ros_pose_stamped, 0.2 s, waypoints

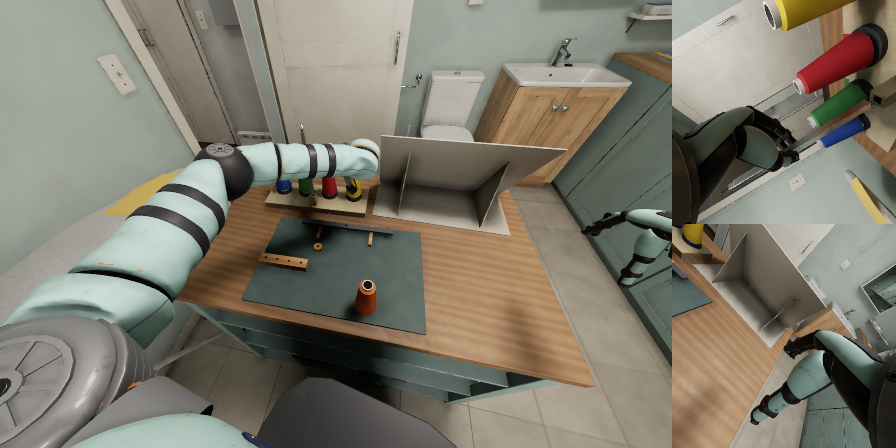R 488 -292 233, 0 0 -100, 99 15 0, 81, tips 13 -10 103, 18 89 104, 3 90 105. L 644 326 201, -17 93 -34, -98 -18 -2, 6, tips 13 -30 104, 20 -48 105, 5 -48 105. Base. Camera 143 30 558, 61 27 -74, 36 -93 -5
right_pose: {position: {x: 0.4879, y: -0.2921, z: 0.2327}, orientation: {x: 0.650, y: 0.760, z: 0.001, w: 0.001}}
right_gripper: {position: 0.0806}
right_thumb: {thumb_x: 0.0127, thumb_y: -0.0104, thumb_z: 0.1033}
right_index: {index_x: 0.0178, index_y: 0.0890, index_z: 0.1043}
right_middle: {middle_x: 0.0034, middle_y: 0.0896, middle_z: 0.1053}
left_pose: {position: {x: 0.6443, y: 0.3260, z: 0.2015}, orientation: {x: -0.633, y: 0.518, z: 0.437, w: 0.373}}
left_gripper: {position: 0.0057}
left_thumb: {thumb_x: 0.0128, thumb_y: -0.0299, thumb_z: 0.1044}
left_index: {index_x: 0.0200, index_y: -0.0480, index_z: 0.1053}
left_middle: {middle_x: 0.0051, middle_y: -0.0483, middle_z: 0.1051}
base: {forward: 0.0000, left: 0.0000, turn_left: 0.000}

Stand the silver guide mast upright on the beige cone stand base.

right_pose: {position: {x: 0.4878, y: -0.2912, z: 0.2330}, orientation: {x: 0.652, y: 0.758, z: 0.002, w: -0.002}}
right_thumb: {thumb_x: 0.0126, thumb_y: -0.0103, thumb_z: 0.1033}
left_pose: {position: {x: 0.6438, y: 0.3256, z: 0.1959}, orientation: {x: -0.633, y: 0.519, z: 0.436, w: 0.374}}
left_gripper: {position: 0.0000}
left_thumb: {thumb_x: 0.0139, thumb_y: -0.0395, thumb_z: 0.1018}
left_index: {index_x: 0.0190, index_y: -0.0426, index_z: 0.1034}
left_middle: {middle_x: 0.0055, middle_y: -0.0443, middle_z: 0.1035}
base: {forward: 0.0010, left: 0.0003, turn_left: 0.000}
